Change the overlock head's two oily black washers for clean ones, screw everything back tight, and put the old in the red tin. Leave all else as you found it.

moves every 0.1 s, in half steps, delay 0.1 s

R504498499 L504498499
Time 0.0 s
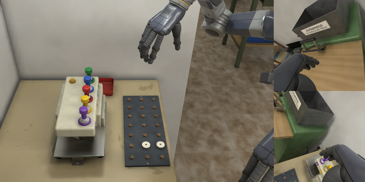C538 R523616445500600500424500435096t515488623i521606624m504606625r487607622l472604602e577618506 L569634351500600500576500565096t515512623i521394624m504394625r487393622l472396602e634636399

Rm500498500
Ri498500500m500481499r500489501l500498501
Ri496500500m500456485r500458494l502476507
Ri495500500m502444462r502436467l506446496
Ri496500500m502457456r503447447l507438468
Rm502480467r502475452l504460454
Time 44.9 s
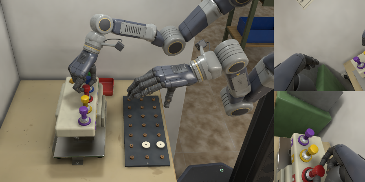C538 R459668465499600500441500420013t519526607i517567608m506543564r491541557l478540552e539644515 L512631411453588493587547513096t515512623i521394624m504394625r487393622l472396602e589661447

R504498500500602500500m500500501r500499501l501500501
R504498500500608502500t499500500m500500505r499499504l501498502
R504498500500610502500m500500506l501499505
R502498500502610500500m500500506r499500506l500499504
R502496500502610500500t500505500i500495500m500500507r500500506l500500506
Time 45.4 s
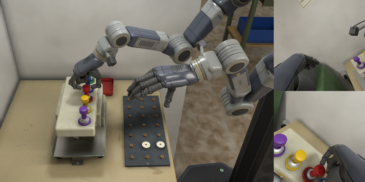C538 R460669465500600499400500498017t518524607i517570608m506543568r490540560l479539554e546649508 L512631411453588493587547513096t515512623i521394624m504394625r487393622l472396602e589661447

R502496500502610500500
R504496500502590500500
R504496500502556502500t500500499i500500499
Rt500501498i500498498m500501498r500500499l500500499
R502498502500494500500t500504498i501496498m500500497r500500497l501500497
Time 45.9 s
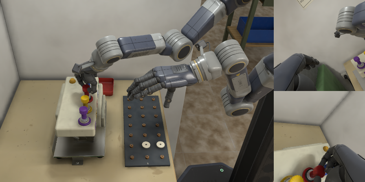C538 R460668465500600500433500574012t517527607i517566608m506543574r490540566l479539560e540635492 L512631410453588493587547513096t515512623i521394624m504394625r487393622l472396602e589661447

R502498502500460500500i501495498m500500497
R500498502500420500500t501506499i501494499m500500497r500500497
R500498504500398498500i501494498m500500497r500500497l501500497
R500500502500392500500m500500497e517546569
R500500502500390500500t499507497i501493497m500500497r500500497
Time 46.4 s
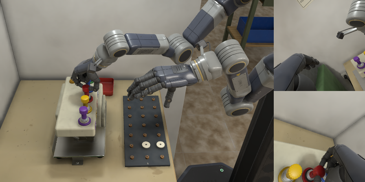C538 R460668465501600500405500532011t518528607i518565608m506544570r490540562l479539556e544645501 L512631411453588493587547513096t515512623i521394624m504394625r487393622l472396602e589661447

R502500500500390500500m500500497r500500497l500500498
R502500500498392500500
R502500500498392500500m500500497r500501497l500501498
R502500500498410500500t500503499i501496499m500500499r500500499l500500499
R502500502498442500500t501500500i500499500m500500501r500500501l500500501
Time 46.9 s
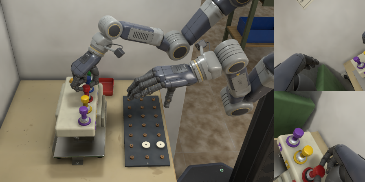C538 R460668465500600501425500434011t518528607i517565608m507543566r490540558l479539553e542647514 L512631411453588493587547513096t515512623i521394624m504394625r487393622l472396602e589661447

R502500502t500498500i500501500
R502500502500508498500t499496501i499503500
R502500502500542498500t499496500i500504500
R504500500500578500500
R506498500500602500500i500502500m500500502r500500501l501500501
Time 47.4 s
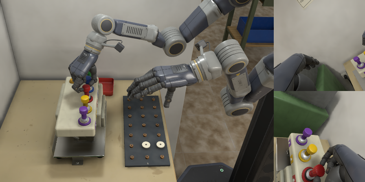C538 R459668465500600500426500432017t518524607i517568608m506543567r491540559l479539554e543648514 L512631411453588493587547513096t515512623i521394624m504394625r487393622l472396602e589661447

R504498500500608500500m500500504r500500503l501499502
R502498500502610500500t499500500m500500505r500500504l501499503
R502498500502610500500m500500505r500500504l500500502
R502498500502610502500t500505500i500495500m500500504r499500504l500501504
R504498500502610500500
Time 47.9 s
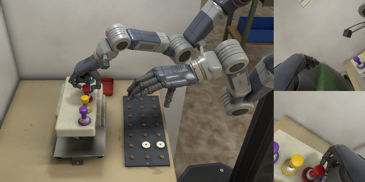C538 R460669466501600500404501529017t517524607i517570608m506543573r491540564l479539557e544644501 L512631411453588493587547513096t515512623i521394624m504394625r487393622l472396602e589661447

R504496498502590500500
R504494500502558502500t500500499i500500499
Rt500502498i500498498m500500498r500501499l500500499
R502498502500492500500t500504498i501495498m500500497r500500497l500500497
R502500502500458498500i501495498
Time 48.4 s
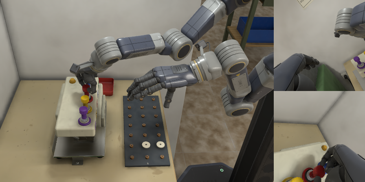C538 R460668465500600500434499575012t517527606i517566607m507543573r490540565l479539559e540635492 L512631411453588493587547513096t515512623i521394624m504394625r487393622l472396602e589661447

R500498502500420498500t501506498i501494498m500500497r500500497
R500500502500398500500m500500497r500500497l501501498
R500500502500392500500m500500497l501501498e519548569
R500500502500392500500t500506498m500500497r500500497l501501498
R500500500498390500500m500500497r500501497l500500498
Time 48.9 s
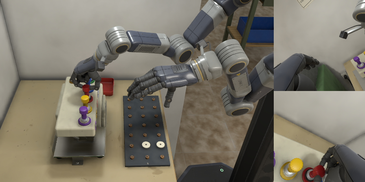C538 R460668465501600501400501501011t518528606i518565607m507543569r490540561l479540555e545649508 L512631411453588493587547513096t515512623i521394624m504394625r487393622l472396602e589661447

R500500500498390500500
R500500500498392500500m500500497r500501497l500500498
R500500500498410500500t500503499i501497499m500500499r500500499l500500499
R502500500498442500500t500499500i500499500m500500501r500499501l500500501
Rt500498500i500502500
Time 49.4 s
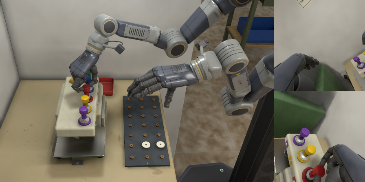C538 R460668465500600500436500424011t518528606i518565607m507543565r490541558l478540553e540645515 L512631411453588493587547513096t515512623i521394624m504394625r487393622l472396602e589661447

R502498500500508500500t499497501i499503500
R504500502500542500500t499496501i499504500
R504500502500580498500t499497500
R504498500500602500500m500500504r500500503l501500502
R504498500502608500500m500500505l500500503
